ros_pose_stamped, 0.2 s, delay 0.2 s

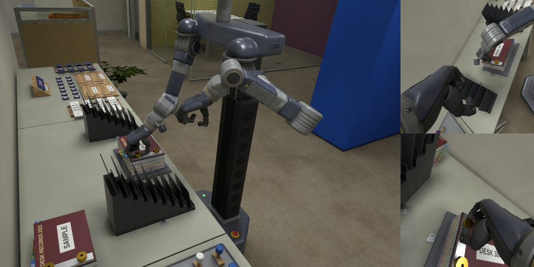R 444 82 94, 0 0 -100, 99 -17 0, 9, tips 18 29 106, 18 63 108, 7 44 65, -10 41 57, -21 41 52. L 312 293 317, 0 -1 -100, -81 59 0, 23, tips 17 -20 106, 17 -73 108, 6 -43 74, -10 -40 66, -21 -39 60. Base. Camera 745 1070 795, -45 -74 -49, -87 48 6
right_pose: {position: {x: 0.4440, y: 0.0824, z: 0.0941}, orientation: {x: -0.765, y: -0.644, z: 0.000, w: 0.001}}
right_gripper: {position: 0.0095}
right_thumb: {thumb_x: 0.0176, thumb_y: 0.0292, thumb_z: 0.1065}
right_index: {index_x: 0.0177, index_y: 0.0632, index_z: 0.1078}
right_middle: {middle_x: 0.0067, middle_y: 0.0441, middle_z: 0.0646}
right_ring: {ring_x: -0.0096, ring_y: 0.0410, ring_z: 0.0572}
right_little: {little_x: -0.0215, little_y: 0.0407, little_z: 0.0524}
left_pose: {position: {x: 0.3119, y: 0.2930, z: 0.3170}, orientation: {x: 0.455, y: -0.890, z: 0.003, w: 0.000}}
left_gripper: {position: 0.0228}
left_thumb: {thumb_x: 0.0166, thumb_y: -0.0204, thumb_z: 0.1065}
left_index: {index_x: 0.0167, index_y: -0.0731, index_z: 0.1076}
left_middle: {middle_x: 0.0062, middle_y: -0.0434, middle_z: 0.0743}
left_ring: {ring_x: -0.0098, ring_y: -0.0403, ring_z: 0.0659}
left_little: {little_x: -0.0210, little_y: -0.0390, little_z: 0.0598}
base: {forward: 0.0000, left: 0.0000, turn_left: 0.000}

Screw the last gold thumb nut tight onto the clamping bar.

right_pose: {position: {x: 0.4435, y: 0.0829, z: 0.0943}, orientation: {x: -0.956, y: -0.294, z: 0.003, w: -0.002}}
right_gripper: {position: 0.0000}
right_thumb: {thumb_x: 0.0179, thumb_y: 0.0346, thumb_z: 0.1041}
right_index: {index_x: 0.0194, index_y: 0.0560, index_z: 0.1041}
right_middle: {middle_x: 0.0067, middle_y: 0.0451, middle_z: 0.0622}
right_ring: {ring_x: -0.0101, ring_y: 0.0416, ring_z: 0.0563}
right_little: {little_x: -0.0212, little_y: 0.0409, little_z: 0.0518}
left_pose: {position: {x: 0.3125, y: 0.2933, z: 0.3168}, orientation: {x: 0.455, y: -0.890, z: 0.002, w: 0.000}}
left_gripper: {position: 0.0231}
left_thumb: {thumb_x: 0.0160, thumb_y: -0.0208, thumb_z: 0.1066}
left_index: {index_x: 0.0168, index_y: -0.0730, index_z: 0.1078}
left_middle: {middle_x: 0.0063, middle_y: -0.0438, middle_z: 0.0736}
left_ring: {ring_x: -0.0099, ring_y: -0.0399, ring_z: 0.0657}
left_little: {little_x: -0.0207, little_y: -0.0390, little_z: 0.0599}
